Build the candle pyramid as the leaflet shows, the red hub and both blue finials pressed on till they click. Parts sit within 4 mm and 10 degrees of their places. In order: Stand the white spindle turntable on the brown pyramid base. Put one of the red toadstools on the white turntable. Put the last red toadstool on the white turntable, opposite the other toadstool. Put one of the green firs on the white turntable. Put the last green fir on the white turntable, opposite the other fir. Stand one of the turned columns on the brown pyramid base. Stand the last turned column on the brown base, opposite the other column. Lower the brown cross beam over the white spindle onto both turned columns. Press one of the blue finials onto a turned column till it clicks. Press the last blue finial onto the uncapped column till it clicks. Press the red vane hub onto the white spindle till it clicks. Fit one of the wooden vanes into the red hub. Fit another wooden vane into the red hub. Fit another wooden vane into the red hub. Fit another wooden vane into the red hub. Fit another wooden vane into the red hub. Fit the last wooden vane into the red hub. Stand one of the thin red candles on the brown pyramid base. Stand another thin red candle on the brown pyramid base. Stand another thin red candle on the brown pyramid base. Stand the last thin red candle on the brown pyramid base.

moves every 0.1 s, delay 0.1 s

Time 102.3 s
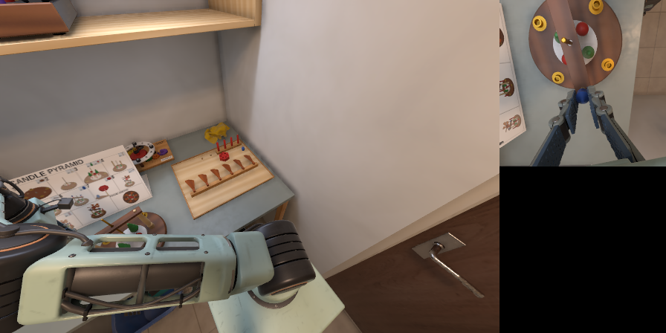C548 R358645293500600501572500431019e434555253

R500506500
R500506500
R500506500
R501505500
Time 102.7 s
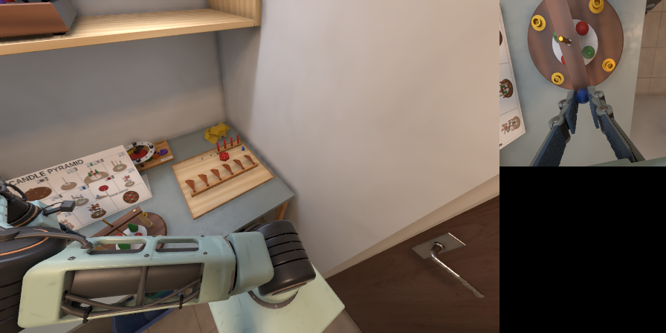C548 R358648293500600501572501431019e434556253

hold
R500500500
hold
hold
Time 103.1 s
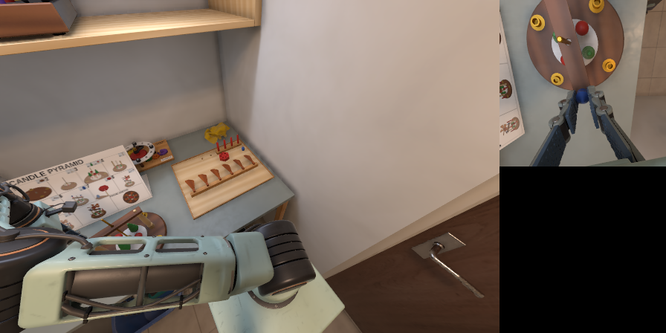C548 R358648293500600501572501431019e434556253

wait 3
R500503499
R500506499
R500508500
R500510500
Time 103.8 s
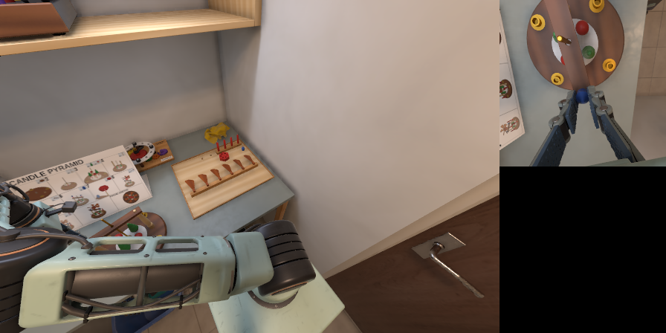C548 R357649293500600501572501431019e433556254

R500511500
R500512500
hold
hold
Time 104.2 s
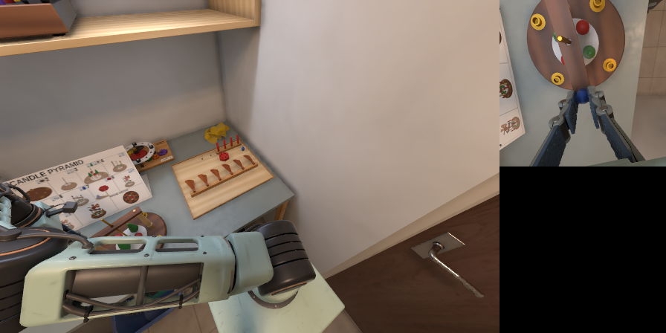C548 R357649294499600501572501431019e433557254

R500512499
hold
R501509499
R501506500
R500503500
R500501500
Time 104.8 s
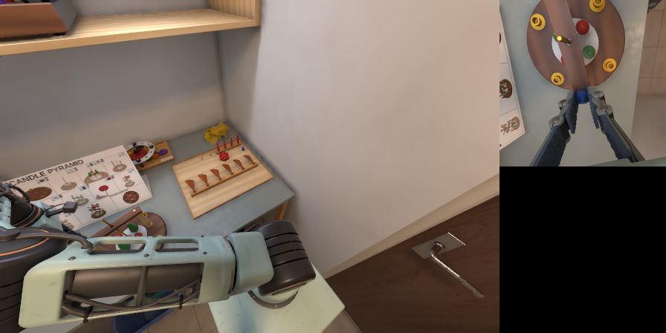C548 R357649293500600501572501431019e433556254

hold
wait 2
R500501500500500500515
hold
hold
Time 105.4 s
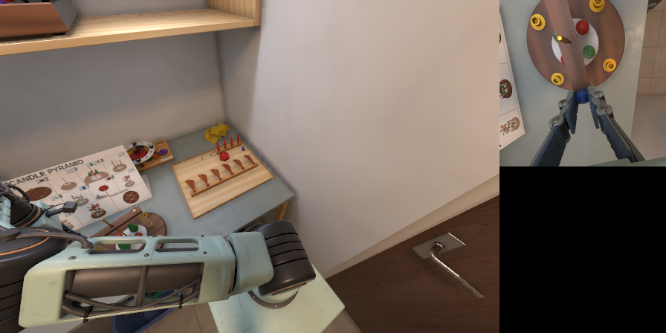C548 R358649293499600501572501431022e434556253

hold
R500498500
R501491500
R502482501
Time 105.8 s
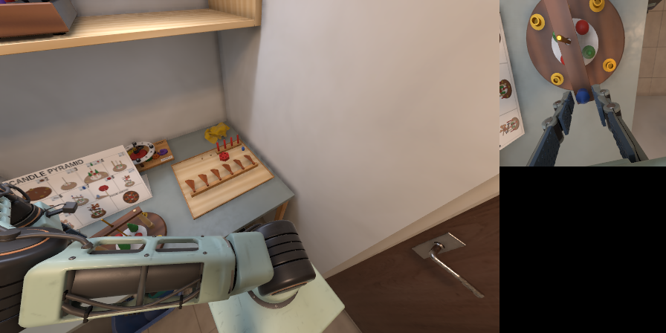C548 R358649293500600501572501431034e434556254

R507473509500498499500
R514468519501495499500
R523474531502493498500
R529480538503492498500
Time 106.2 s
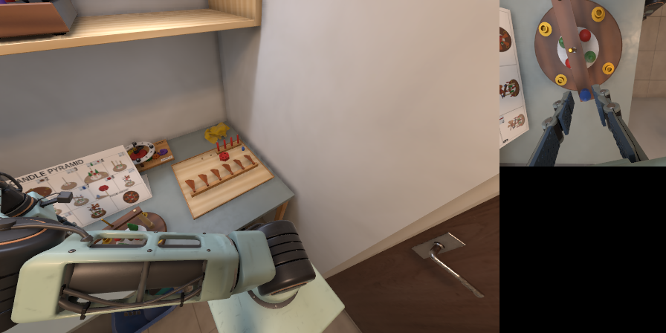C548 R362637299500600502576501435034e438547256

R532488542503492497500e508485508
R533493545503492497500e506488509
R533497543503492497500e506489511
R533498544503492498500e506489513
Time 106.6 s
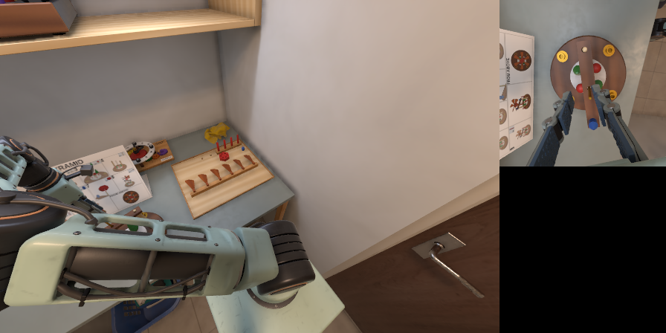C548 R376633317503600506583501444034e441541260

R533499543503492498500
R533500543504492498500
R534502545504492498500
R533502544503492498500
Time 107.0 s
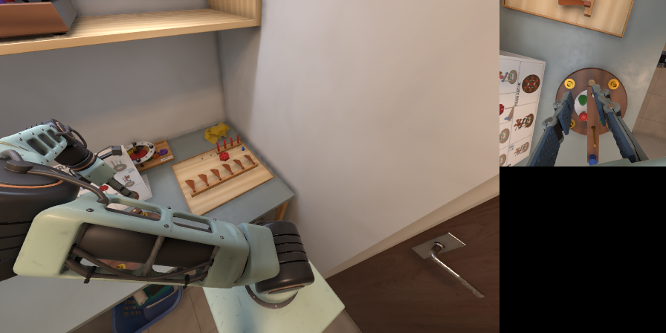C548 R390632336505599512589501455034e444536267

R533504543503493498500
R533505543504492498500
R533506542504492499500e503498516
R533507542504492499500e503499518
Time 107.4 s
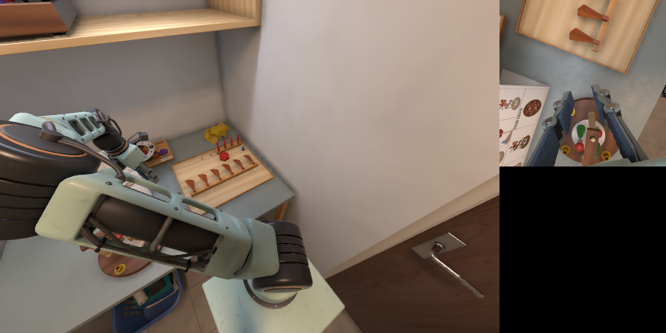C548 R405634355505598517594501466034e446534275

R533509542504492499500
R534510543504492499500
R535512543504493499500
R533513542504492499500
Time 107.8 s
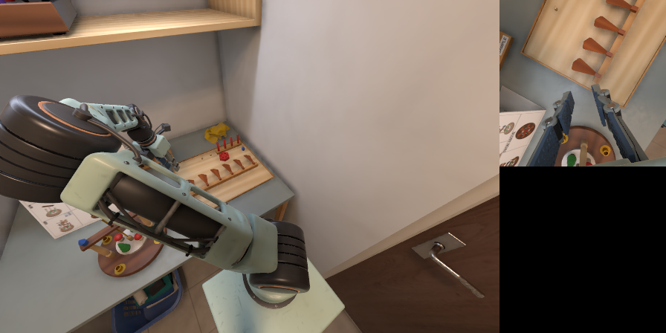C548 R419638374504597522597501478034e448533286

R533514541504492499500
R533514540504492499500
R534516541504492500500
R533517540504492500500e511506532
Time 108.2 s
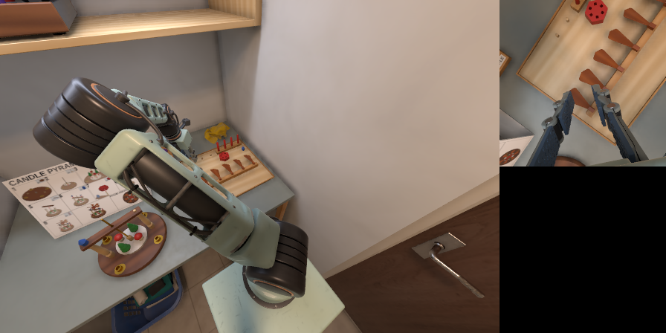C548 R434644392503596528599500490034e452535300

R533518539504492500500
R532519539504493500500
R532519539503494500500
R533521539502496500505
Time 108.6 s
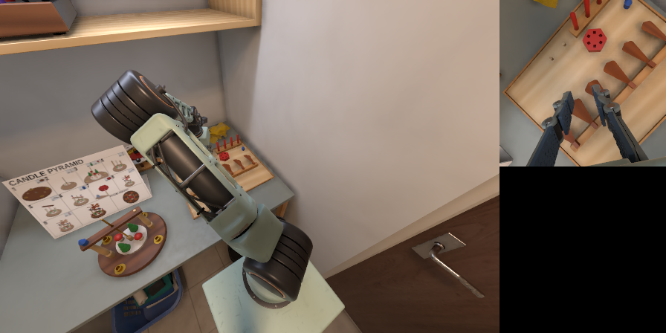C548 R448653409499595532600500501034e459539316

R532521538
R533521538
R533521538
R532521538
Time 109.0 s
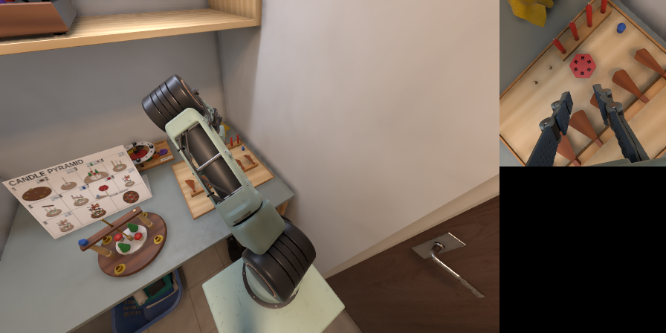C548 R460661424499594533600500504039e465545328

R532521538e521529531
R532521538e521533530
R533522539e525536529
R532521538e527538527
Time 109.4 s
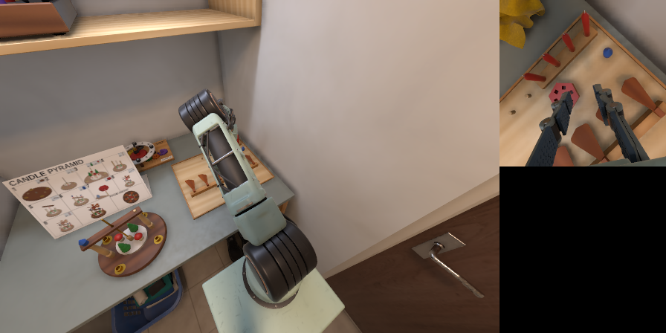C548 R476671443499594533600500504039e476563345

R529519534e527537522
R526516530e525536518
R518511521
R510507513
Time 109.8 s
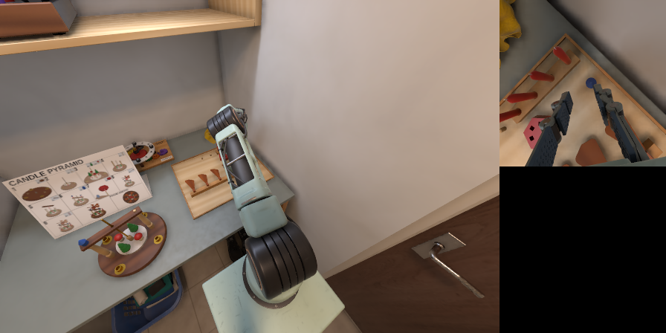C548 R487678455499595533600500503039e485576352

R504503506
hold
hold
hold
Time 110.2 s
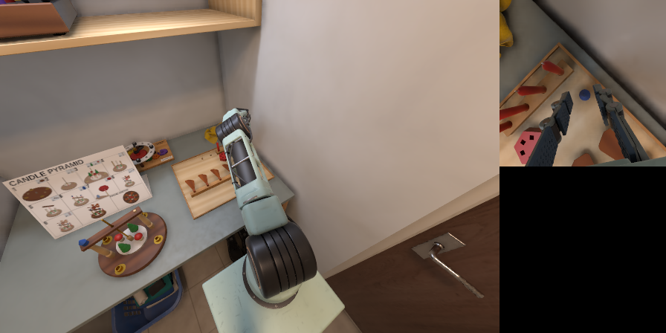C548 R490680459499594533600500503039e488581354

R499507500
R500513500501499500500
R500519500
R500520501500500500492
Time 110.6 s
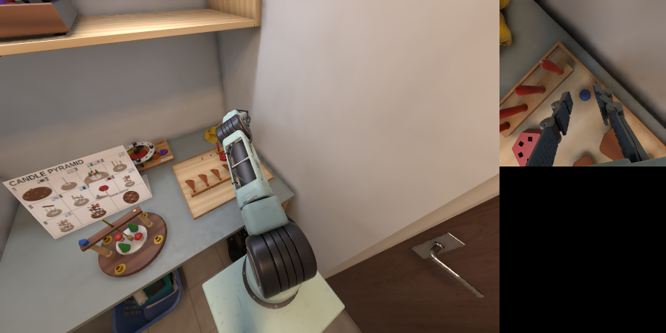C548 R489683459498594534600500504039e489582354

R500517500
R500510500
R500503500
R500501500
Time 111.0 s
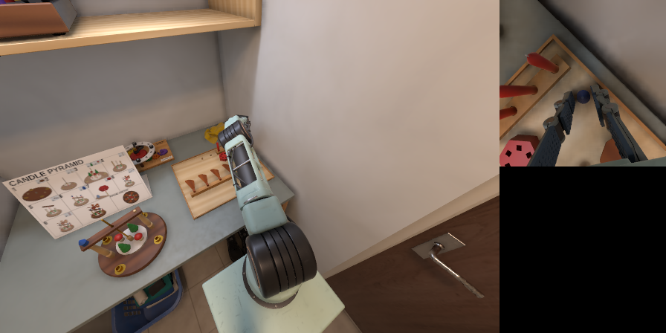C548 R489690459498594534600500504031e490588355

R500500500500500500478
R500500500
hold
hold
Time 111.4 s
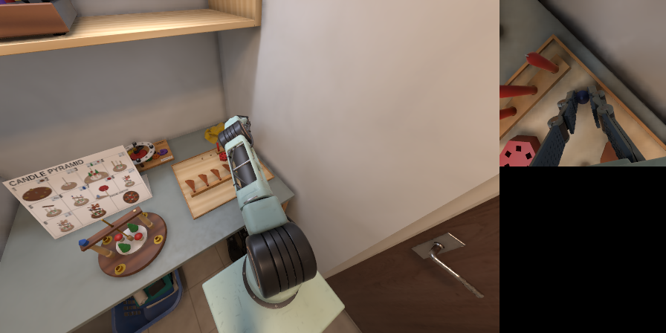C548 R489690459498594534600500504020e490588355

hold
hold
hold
hold
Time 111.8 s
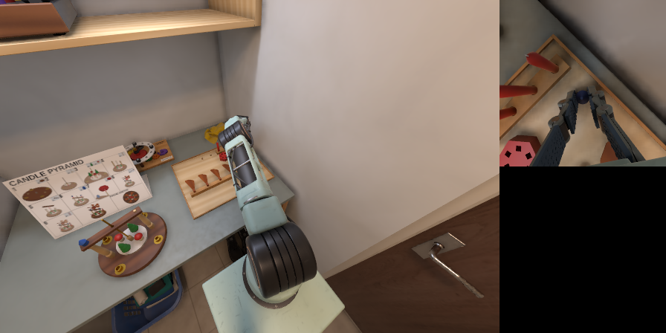C548 R489690459498594534600500504020e490588355

R499493499
R497486496
R488482486
R480483474
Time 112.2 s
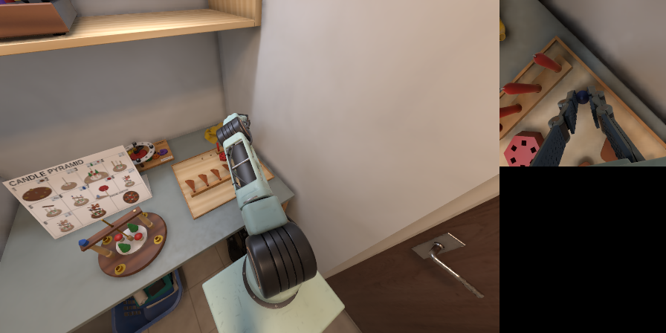C548 R487685456498594534600501504020e486580353

R473484464
R470485459
R469487458
R468487458e473468472
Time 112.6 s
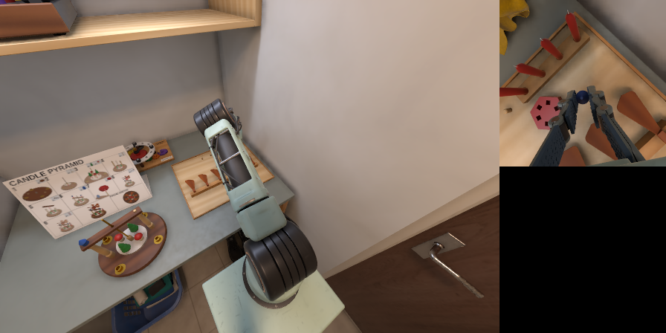C548 R477680442498594535600501504020e477566347

R468487457e473471470
R468486457e475473469
R468487458e477476469
R469487458e478478467
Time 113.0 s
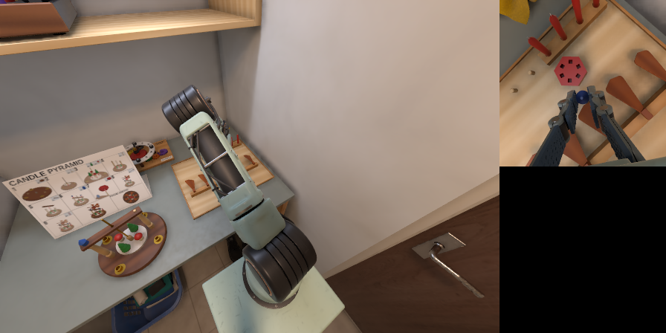C548 R463674423498594535600501504020e467552334

R468487458e479480465
R469487459e480483465
R469487459e481484463
R467486458499499500500e483485462
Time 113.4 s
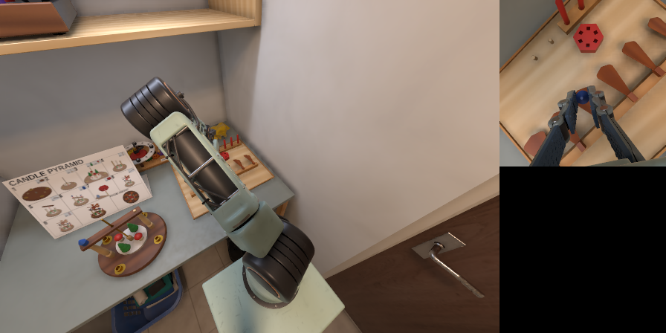C548 R448667403498594534600501504020e456541315

R468487458500496500500e486486462
R468487457500495500500e489486463
R469487458499495500500
R467487458499494500500
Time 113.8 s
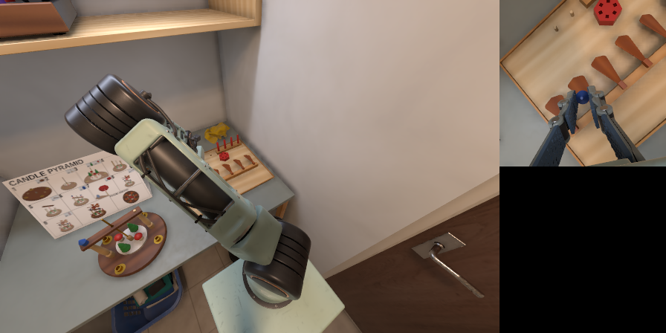C548 R435662387496594534600501510020e452536302

R468487458500494499500
R468487457500495499500
R468487459500495500500
R467487458499494500500
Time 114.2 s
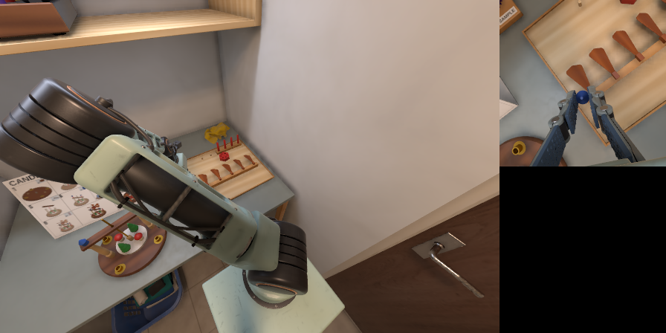C548 R420655366493594534598500519020e450530282

R468487457499494500500
R468486458500494500500
R468487458500495500500
R467487458500495500500e500501464
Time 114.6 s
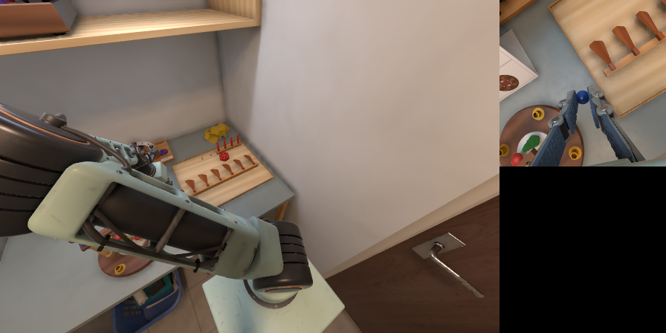C548 R408650350491594533596500526020e450529271

R468488459
R468488458
R470489461
R475493468
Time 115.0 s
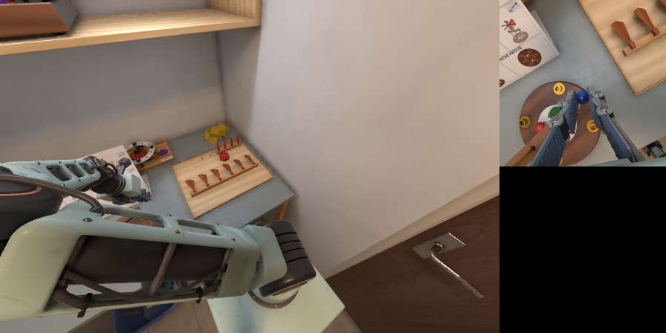C548 R394644332490594533596500529020e450530255

R482498478
R488501487
hold
hold
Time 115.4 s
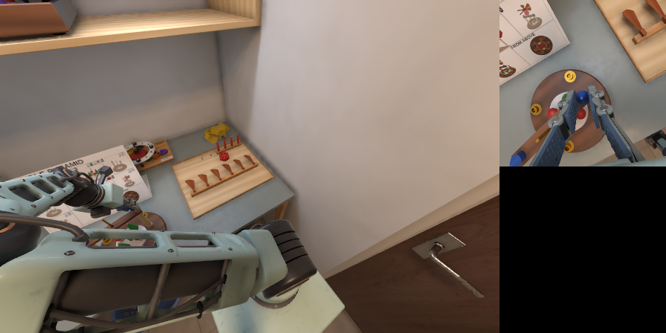C548 R387643323490594533596500529020e450533248

R500500500
R500500500
hold
R501503500
R501505501499501501500
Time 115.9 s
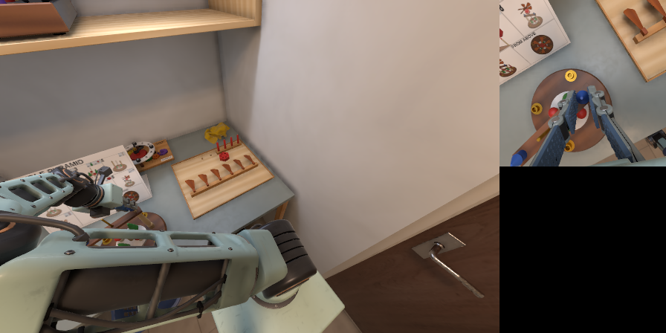C548 R387644323490594533596500529020e450533248

R500506501
R500505501
R500505500
R500506499
